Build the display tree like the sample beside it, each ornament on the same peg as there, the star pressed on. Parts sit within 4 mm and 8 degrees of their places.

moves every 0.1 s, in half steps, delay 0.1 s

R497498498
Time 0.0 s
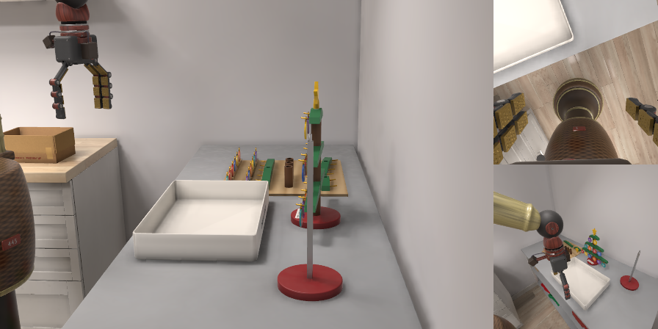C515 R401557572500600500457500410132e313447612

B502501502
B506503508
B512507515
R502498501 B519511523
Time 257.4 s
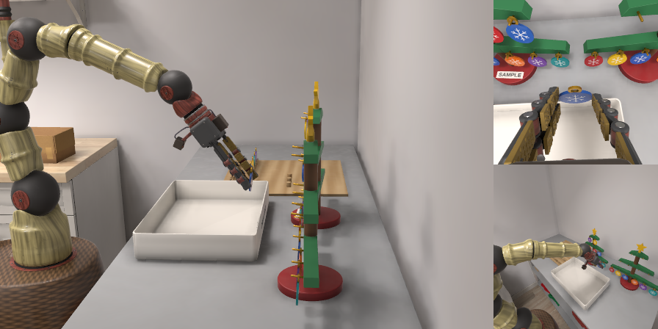C515 R495601573558581493487501401047e359514613

R499496386498502503500
R499496386
R499494386499502502500
R498496388
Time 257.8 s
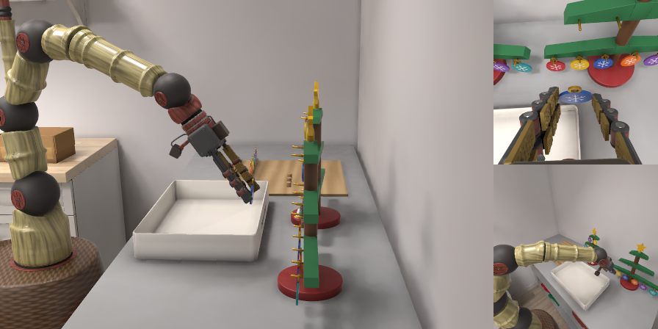C515 R495601549556582493487501401047e367516606

R498496388499502502500
R499496389
R506494391
R512496395497502501500
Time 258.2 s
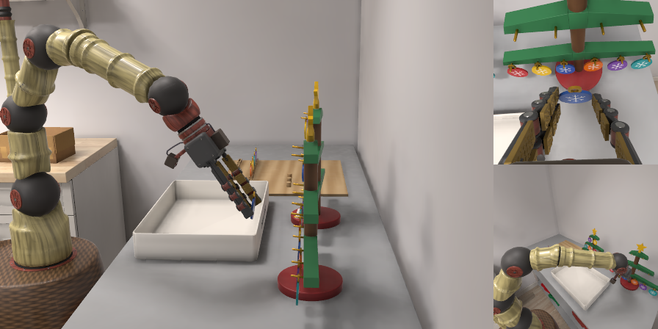C515 R496600525555583493486501401047e376519595

R522496406
R527496420
R528494437498502499500
R526496455
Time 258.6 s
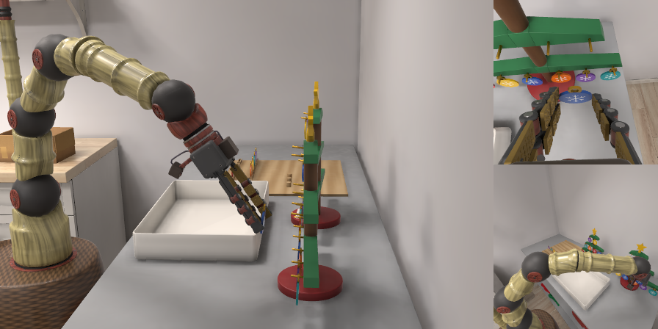C515 R501600506555583492486501401047e385524583

R519494472
R510496485
R502494494
R498494499e510514492
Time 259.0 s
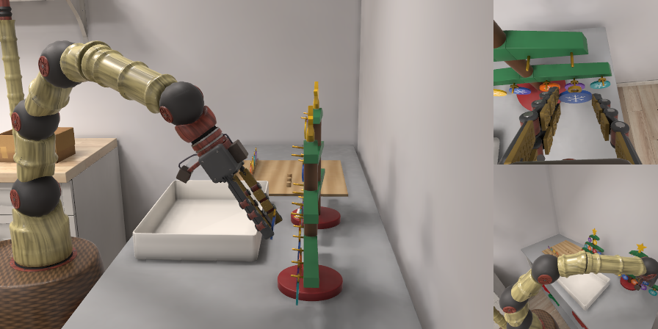C515 R505601500555583492485500401047e390528577

R497494501500500500500
hold
R499498502
R506496502
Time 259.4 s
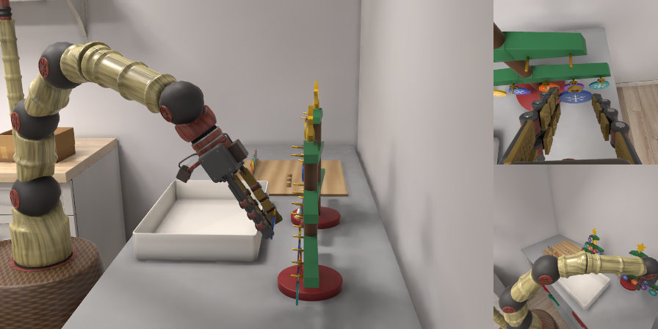C515 R505600500555583492485500401047e391529577

R513496502
R523496501
R528498502499500497500
R528498502
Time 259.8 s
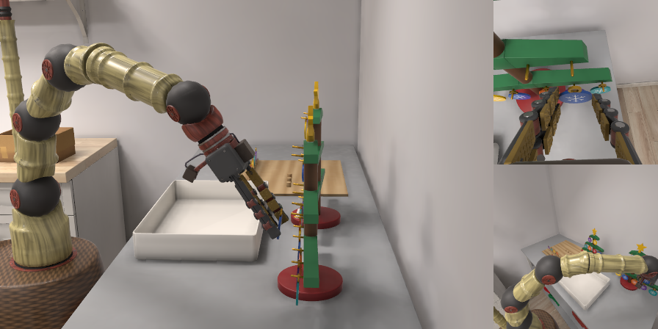C515 R509600499555583492485500401047e393530576

R522498500
R519498501
R517498499
R513498499
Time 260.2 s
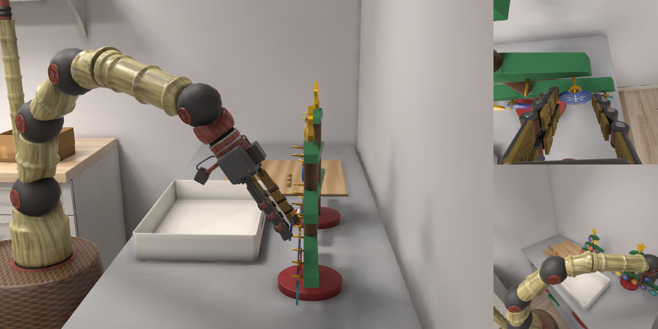C515 R514601499555583492485500401047e396532574

R507500500
hold
R499496502
hold
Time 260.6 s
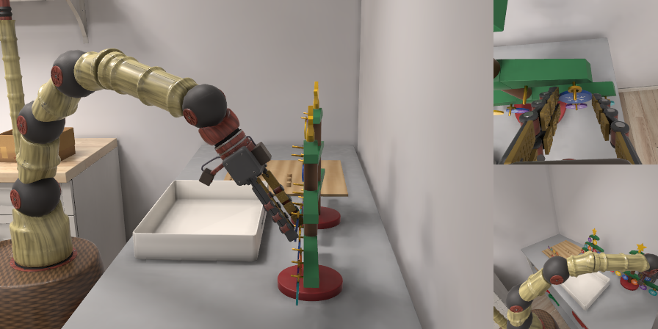C515 R516601499556583492485500401047e398533573

hold
hold
hold
R497494505
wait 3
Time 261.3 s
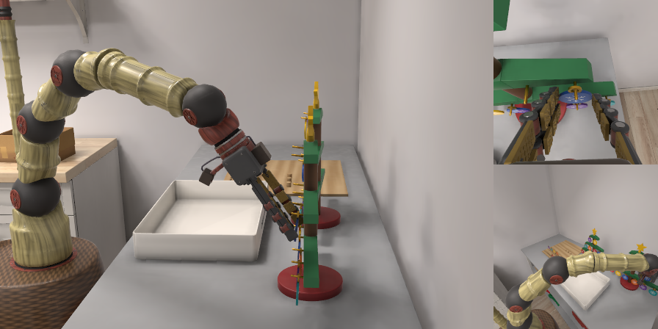C515 R516601499556583492485500401047e398533574

hold
R497496501
R497496501500500500510
R497496501500500500506
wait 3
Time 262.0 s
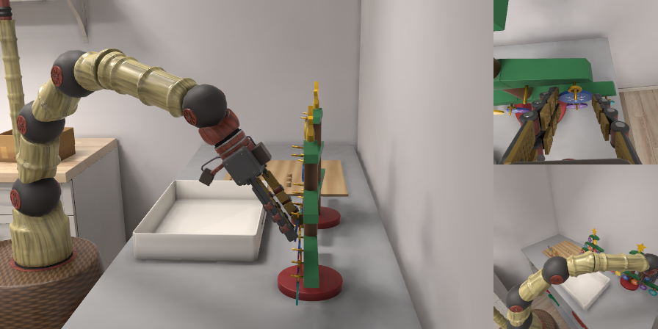C515 R516602499555583492485500401047e398533573

hold
hold
hold
R492488502
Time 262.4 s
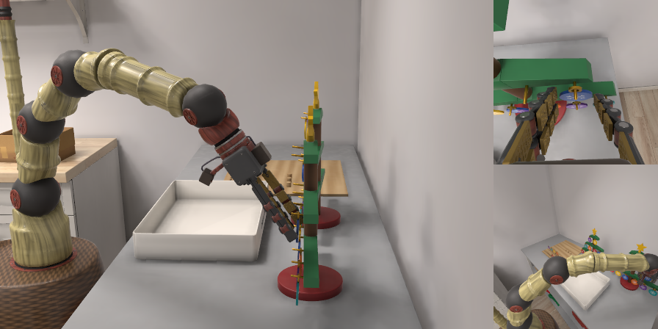C515 R516602499555583492485500401053e398533573

R486480503
R475470505
R464464507
R449458512
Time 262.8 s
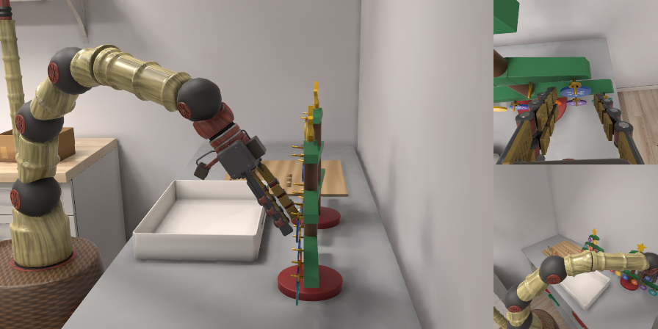C515 R512598499556583492485500401053e396531574

R436454520500500500503
R432460541
R439468563
R457484587
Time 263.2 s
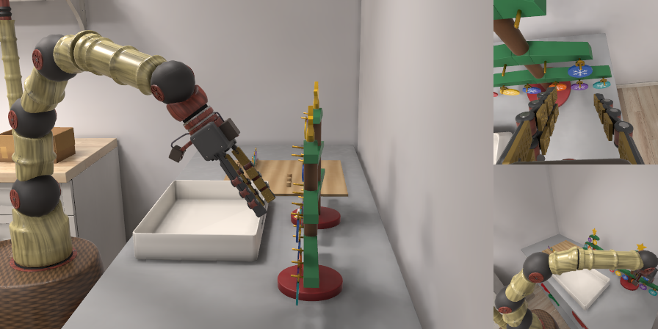C515 R500590505556582491485500401053e386524581

R472498604500498500500
R481508612
R481510612501498498500
R483508611
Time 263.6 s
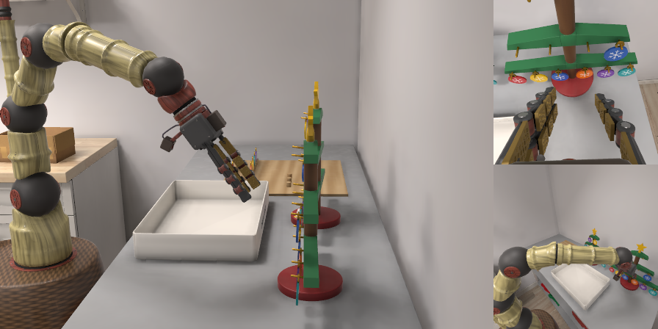C515 R494590527557582491485500401056e375518595

R483510611
R485510613
R484510614501498498500
R483508611
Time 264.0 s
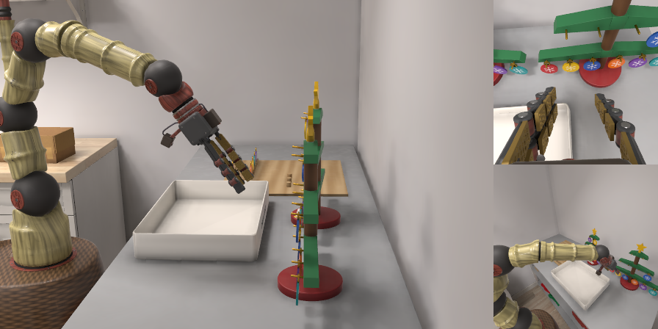C515 R491593550557582491485500401056e364515607

R483510611501498498500
R485510613
R485510613501498498500
R483510611
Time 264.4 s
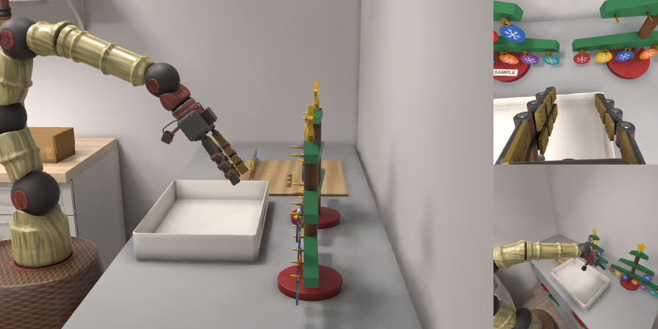C515 R488596574559581491486500401056e353514614

R483510611
R483510611501498498500
R486510611
R484510610
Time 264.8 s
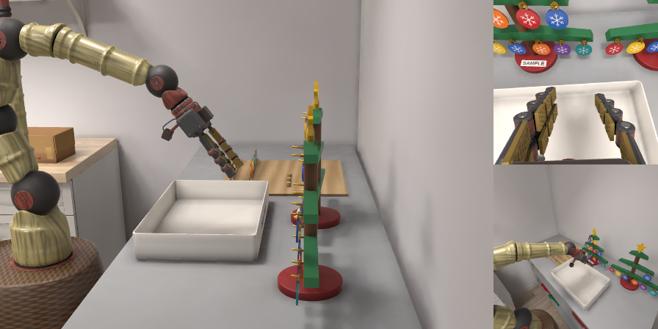C515 R485599598560580491486499401056e345514617

R486510611504498498500
R486510611
R484510610501498498500
R484510610501498498500
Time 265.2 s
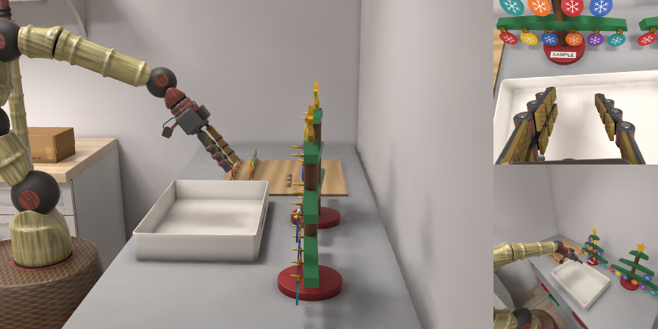C515 R482601621561579492487500401056e341515616

R486512611
R486512611503498499500
R486512611
R484510610501498498500
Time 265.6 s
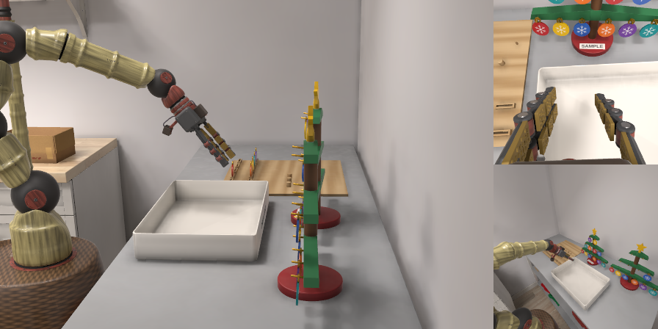C515 R479604645562578492487500401056e343516614

R484512610501498498500
R484510610
R484512610503498499500
R486510608
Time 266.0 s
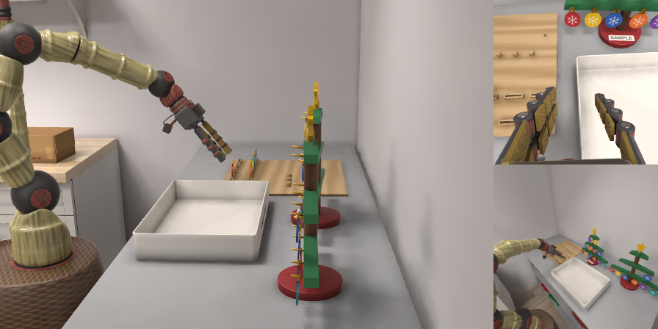C515 R476607669562578492488499401056e350517617

R486512608501498498500
R486512608
R486516608501498498500
R486518608
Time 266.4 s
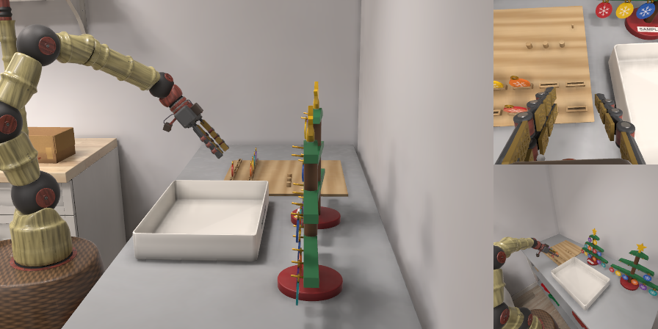C515 R473610692563577492488499401056e359519626

R485522605503498499500
R486520594
R487520580
R491516564
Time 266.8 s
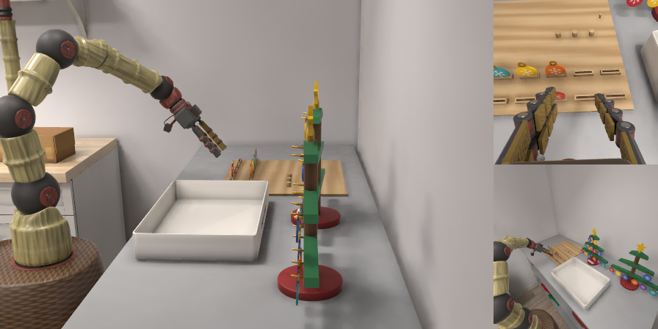C515 R470615714564577492488500401056e367523639

R493512550
R495506533
R495504518
R497500505
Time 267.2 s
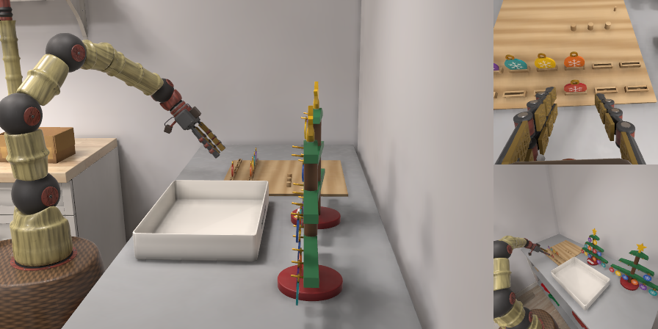C515 R469618724564577493489500401056e370526647

hold
R498496499
hold
Re500514500
hold
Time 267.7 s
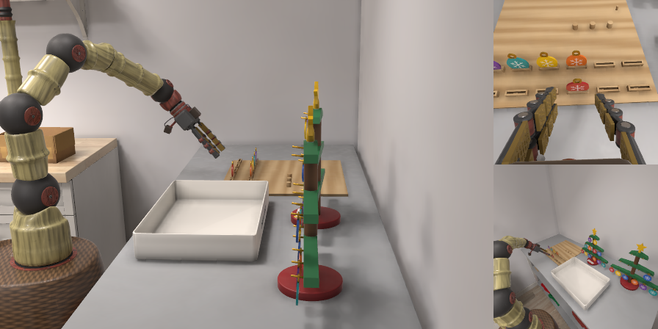C515 R469619725564577493489500401056e370526648

R501500496
R506506494
R514522493
R523538491
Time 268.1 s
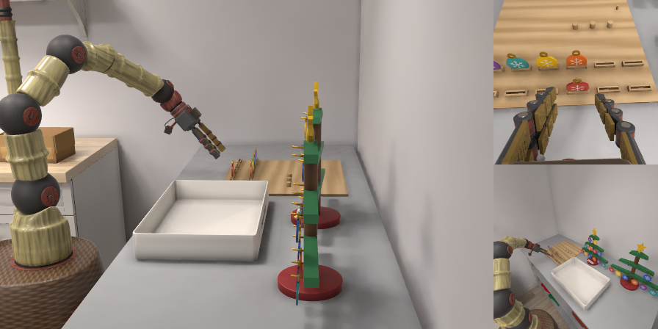C515 R469620724564577493489500401056e370527648

R528548490
R530548491
R528538494
R523530494
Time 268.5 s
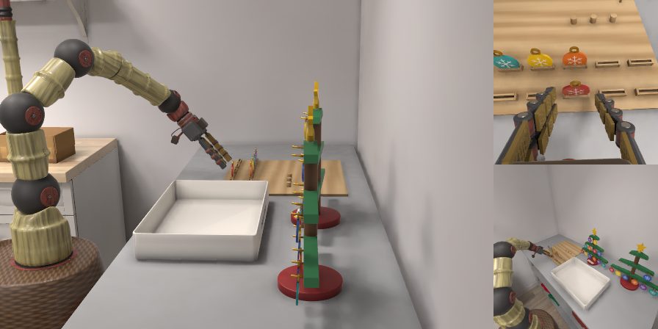C515 R475629723563577493489500401056e375530651

R515520496
R511512495
R507504497
hold
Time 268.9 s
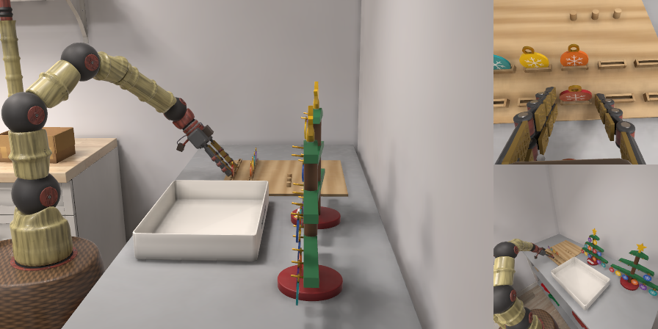C515 R479635722564577493489500401056e378533653

hold
R497496498501500498488
hold
hold
